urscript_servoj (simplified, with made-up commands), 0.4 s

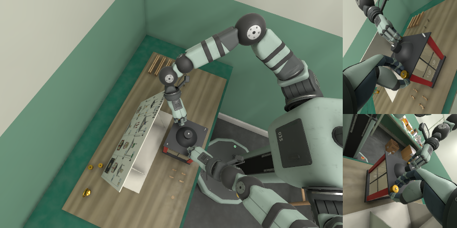R joints 124 21 24 81 -12 -65 -106, 496 -125 193, -3 6 -100, -46 88 7, 25, tips 13 20 105, 20 58 106, 6 58 105, -8 34 55. L joints 142 17 34 132 12 16 -34, 421 36 192, 5 -4 -100, -73 68 -6, 25, tips 12 -20 104, 20 -58 105, 5 -58 105, -8 -34 55. Torso joints 726. Base. Camera 572 147 880, -6 -38 -92, -100 -5 8
right: servoj([2.1605, 0.3731, 0.4183, 1.4192, -0.2055, -1.1379, -1.8431])
right: rq_move(175)
right: set_thumb([0.013, 0.020, 0.105])
right: set_index([0.020, 0.058, 0.106])
right: set_middle([0.006, 0.058, 0.105])
right: set_ring([-0.008, 0.034, 0.055])
left: servoj([2.4861, 0.3011, 0.5979, 2.3041, 0.2100, 0.2792, -0.5948])
left: rq_move(175)
left: set_thumb([0.012, -0.020, 0.104])
left: set_index([0.020, -0.058, 0.105])
left: set_middle([0.005, -0.058, 0.105])
left: set_ring([-0.008, -0.034, 0.055])
set_torso([0.726])
set_base([0.000, 0.000, 0.0000])

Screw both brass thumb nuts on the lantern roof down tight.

right: servoj([2.0283, 0.1478, 0.3612, 1.0946, -0.3855, -1.5932, -2.1622])
right: rq_move(174)
right: set_index([0.020, 0.059, 0.106])
right: set_ring([-0.008, 0.033, 0.055])
left: servoj([2.5103, -0.0263, 0.8545, 2.3080, 0.8145, 0.2947, 0.4989])
left: set_index([0.019, -0.058, 0.105])
left: set_ring([-0.008, -0.033, 0.055])
set_base([0.000, 0.000, -0.0002])
